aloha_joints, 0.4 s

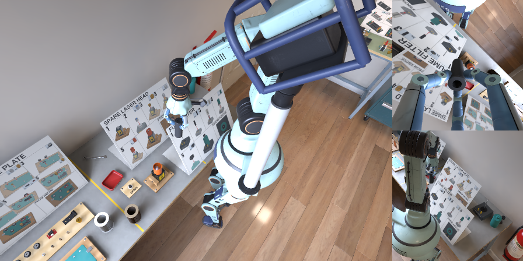R joints -20 -12 133 -1 54 -58, 270 97 361, 1 1 -100, 20 98 2, 27, tips 0 -22 146, 19 10 146, -18 11 146. Torso joints 318. Base. Camera 72 664 1121, 13 -58 -80, -95 -29 6
[-0.344, -0.202, 2.324, -0.017, 0.940, -1.012, 0.19, 0.000, -0.022, 0.146, 0.019, 0.010, 0.146, -0.018, 0.011, 0.146, 0.318, 0.000, 0.000, 0.000]

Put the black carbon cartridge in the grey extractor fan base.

[-0.021, -0.189, 2.218, 0.000, 1.037, -1.283, 0.09, 0.000, -0.014, 0.143, 0.009, 0.004, 0.142, -0.010, 0.005, 0.141, 0.318, 0.000, 0.000, 0.000]
